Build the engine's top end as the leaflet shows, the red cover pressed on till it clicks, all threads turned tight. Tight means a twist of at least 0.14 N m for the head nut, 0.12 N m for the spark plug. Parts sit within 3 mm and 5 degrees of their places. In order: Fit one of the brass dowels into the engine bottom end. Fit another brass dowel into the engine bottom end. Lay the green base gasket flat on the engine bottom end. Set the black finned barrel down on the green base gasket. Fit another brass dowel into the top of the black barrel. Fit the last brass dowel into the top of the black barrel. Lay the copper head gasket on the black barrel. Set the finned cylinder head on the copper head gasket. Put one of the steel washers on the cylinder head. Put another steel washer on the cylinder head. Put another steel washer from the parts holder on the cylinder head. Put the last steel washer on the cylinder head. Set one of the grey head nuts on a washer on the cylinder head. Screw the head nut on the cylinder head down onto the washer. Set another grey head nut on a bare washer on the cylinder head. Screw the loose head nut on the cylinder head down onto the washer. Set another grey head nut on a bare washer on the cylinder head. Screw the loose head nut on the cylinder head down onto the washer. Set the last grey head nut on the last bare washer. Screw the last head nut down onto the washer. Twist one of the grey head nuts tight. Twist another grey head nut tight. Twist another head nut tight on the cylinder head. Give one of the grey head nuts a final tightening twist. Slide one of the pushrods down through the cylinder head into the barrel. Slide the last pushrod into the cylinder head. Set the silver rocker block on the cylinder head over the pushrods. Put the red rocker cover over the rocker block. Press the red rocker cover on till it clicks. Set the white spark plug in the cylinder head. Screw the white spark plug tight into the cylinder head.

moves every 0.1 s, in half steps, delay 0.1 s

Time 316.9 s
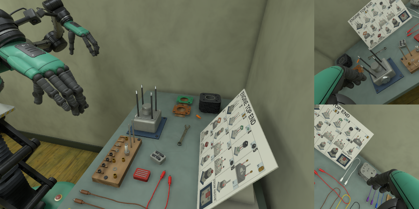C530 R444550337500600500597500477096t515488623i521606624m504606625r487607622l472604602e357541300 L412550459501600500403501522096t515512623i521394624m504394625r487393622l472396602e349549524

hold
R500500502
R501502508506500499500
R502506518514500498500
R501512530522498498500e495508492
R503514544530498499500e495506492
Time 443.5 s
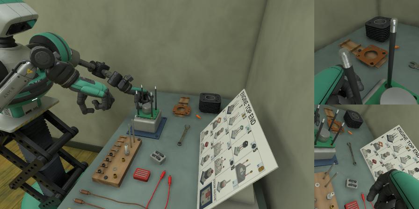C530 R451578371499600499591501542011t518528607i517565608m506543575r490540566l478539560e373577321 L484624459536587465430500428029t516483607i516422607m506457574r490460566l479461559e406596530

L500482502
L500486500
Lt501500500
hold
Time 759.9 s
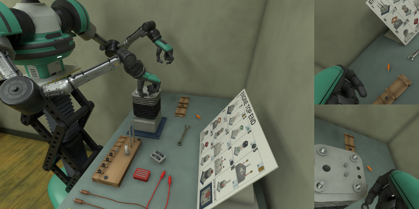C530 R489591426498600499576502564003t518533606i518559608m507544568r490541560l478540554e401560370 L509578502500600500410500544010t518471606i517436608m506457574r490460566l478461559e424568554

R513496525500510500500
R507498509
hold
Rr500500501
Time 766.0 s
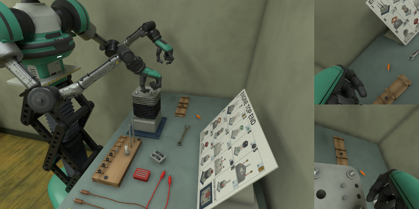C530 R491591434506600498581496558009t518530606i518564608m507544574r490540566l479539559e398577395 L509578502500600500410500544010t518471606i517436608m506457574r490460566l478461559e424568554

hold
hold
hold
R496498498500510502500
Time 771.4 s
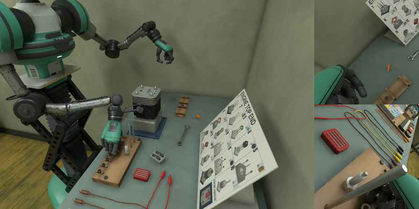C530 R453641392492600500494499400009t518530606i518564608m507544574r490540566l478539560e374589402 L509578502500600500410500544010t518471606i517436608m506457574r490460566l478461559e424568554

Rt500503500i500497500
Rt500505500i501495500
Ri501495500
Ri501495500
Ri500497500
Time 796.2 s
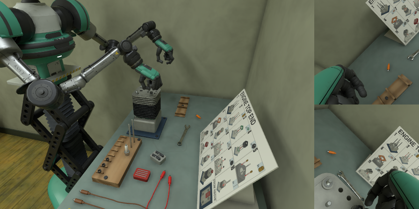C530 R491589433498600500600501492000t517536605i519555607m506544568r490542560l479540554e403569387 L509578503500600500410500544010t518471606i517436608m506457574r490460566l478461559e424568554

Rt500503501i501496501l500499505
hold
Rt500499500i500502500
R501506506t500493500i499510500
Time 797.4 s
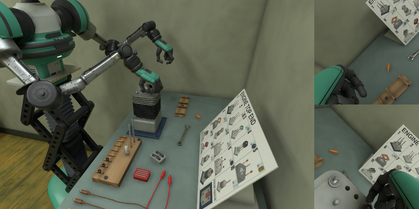C530 R491594436499600500600501492006t518531606i518562608m506544574r490540566l479539560e402571388 L509578502500600500410500544010t518471606i517436608m506457574r490460566l478461559e424568554

R481498506
R481500492
R493500487
R502500486
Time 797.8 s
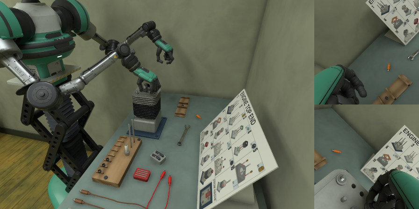C530 R488594437499600500600501492007t518531606i518563608m506544574r490540566l479539560e401572388 L509578503500600500410500544010t518471606i517436608m506457574r490460566l478461559e424568554

R504500483
R502498478i500500499
R497498476
R492500479
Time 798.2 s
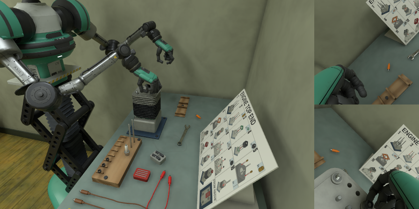C530 R489594435499600499600501492008t518531606i518565609m506544574r490540566l479539560e401572387 L509578503500600499410500544010t518471606i517436608m506457574r490460566l478461559e424568554

R490500485i500497499
R499500488i500496499
R515498490
R528498495
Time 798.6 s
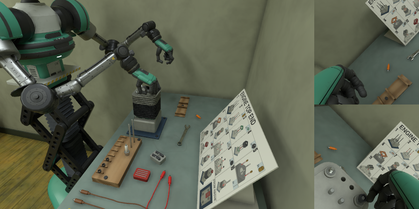C530 R488594431499600500600501492007t518531606i518562608m506544574r490540566l479539560e399572385 L509578502500600500410500544010t518471606i517436608m506457574r490460566l478461559e424568554

R532500500i500501500
R521500506i500501500
R503500510
R496498515
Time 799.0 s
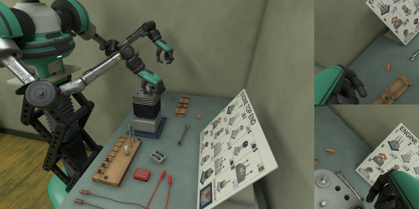C530 R493594431499600499600501492007t517531607i518563607m506544574r490540566l479539560e402570386 L509578502500600500410500544010t518471606i517436608m506457574r490460566l478461559e424568554

R494498521
R499500524
R501500528t505500500
R505500528t507500500
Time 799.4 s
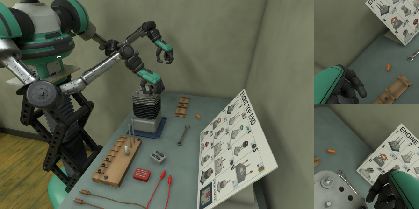C530 R492594433499600499600501491007t512531606i518563607m506544574r490540566l479539560e403570388 L509578502500600500410500544010t518471606i517436608m506457574r490460566l478461559e424568554

R509500529t510501499
R505502526t510502498
R492502515t505503498
R474500503t499501500
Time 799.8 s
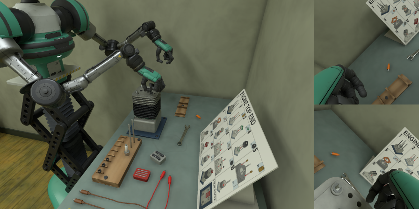C530 R492594438499600499600501492006t521532606i518563607m506544574r490540566l479539560e404571390 L509578503500600499410500544010t518471606i517436608m506457574r490460566l478461559e424568554

R467498494t497500500
R477498488t496499500
R493500491
R505500487
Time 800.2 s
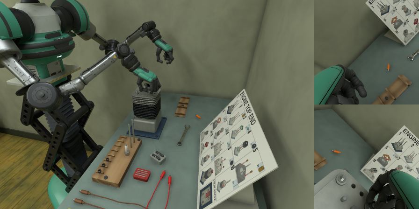C530 R488594437500600500600500492007t518531606i518563608m506544574r490540566l479539560e401572389 L509578502500600500410500544010t518471606i517436608m506457574r490460566l478461559e424568554

R504502481
R501502476
R497502472i499500501
R493502471500502500500i499499501
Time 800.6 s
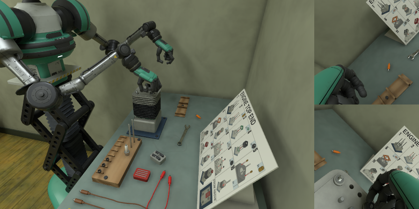C530 R489594436500600499600500493008t518531606i518565608m506544574r490540566l479539560e401572388 L509578503500600499410500544010t518471606i517436608m506457574r490460566l478461559e424568554

R490500479e492500481
R498500486i500496499
R515500490
R528500495i500499499
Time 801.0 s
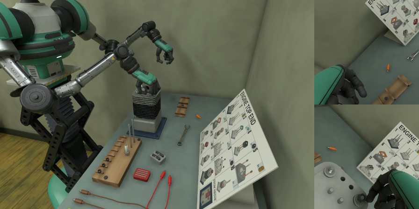C530 R488594431500600500600500492007t518531606i518563608m506544574r490540566l479539560e399572384 L509578502500600500410500544010t518471606i517436608m506457574r490460566l478461559e424568554

R532500502
R521498508
R503498510
R496498515t501501500
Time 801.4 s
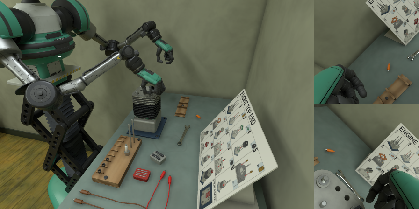C530 R493594431499600500600501492007t516531606i518562608m506544574r490540566l479539560e402570386 L509578502500600500410500544010t518471606i517436608m506457574r490460566l478461559e424568554

R494500521
R497498525t503500501
R499498528t505500501
R505500530t508500501
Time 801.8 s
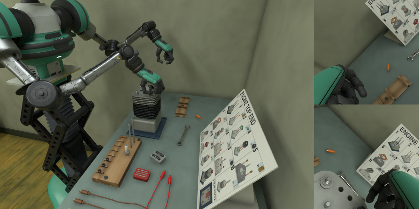C530 R493594433499600499600501491006t512531606i518562608m506544574r490540566l479539560e403570387 L509578502500600500410500544010t518471606i517436608m506457574r490460566l478461559e424568554

R507500529t510500500
R499502530t513501499
R488502534t515502498
R479502528t516503497
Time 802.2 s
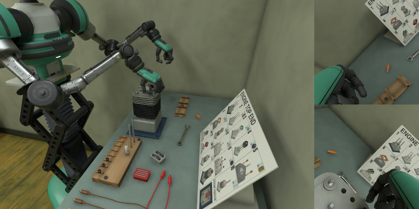C530 R492594435500600500600500492008t514530608i518562608m506544574r490540566l479539560e404570389 L508578501500600500410500544010t518471606i517436608m506457574r490460566l478461559e424568554

R474502505t503501499
R479500490t496500500
R490500485t494499501
R501498488
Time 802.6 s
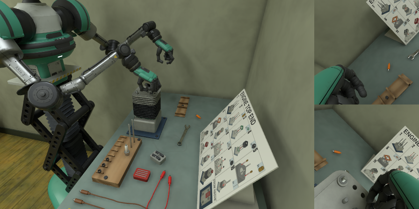C530 R488594437500600500600500492006t521532606i518562608m506544574r490540566l479539560e401572388 L509578503500600499410500544010t518471606i517436608m506457574r490460566l478461559e424568554

hold
Rt499500500i500500501
Rt499500500
hold
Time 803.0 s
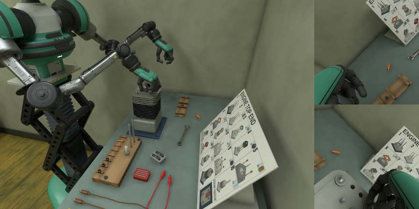C530 R489594437500600500600500492006t518531606i518562607m506544574r490540566l479539560e401572388 L509578503500600499410500544010t518471606i517436608m506457574r490460566l478461559e424568554

R499502488i499501501
R500502482i499501501
R499502476i499501501
R497504472
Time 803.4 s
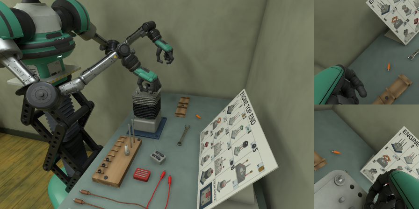C530 R489594437500600500600500493007t518531606i518563608m506544574r490540566l479539560e401572387 L509578503500600499410500544010t518471606i517436608m506457574r490460566l478461559e424568554

R493504469
R490502479
R498500486i500497499
R515498492
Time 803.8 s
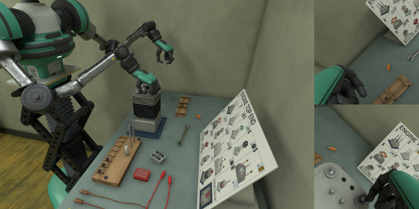C530 R488594431500600500600500492007t518531606i517564609m506544574r490540566l479539560e399572385 L509578502500600500410500544010t518471606i517436608m506457574r490460566l478461559e424568554

R528500497
R532500502
R521498506
R503498508
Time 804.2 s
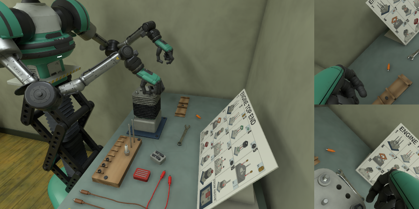C530 R493594431499600499600501492008t517530607i518563608m506544574r490540566l479539560e402571386 L509578503500600500410500544010t518471606i517436608m506457574r490460566l478461559e424568554

R495498513
R496500519t502502499
R499500524
R501500526t504502499
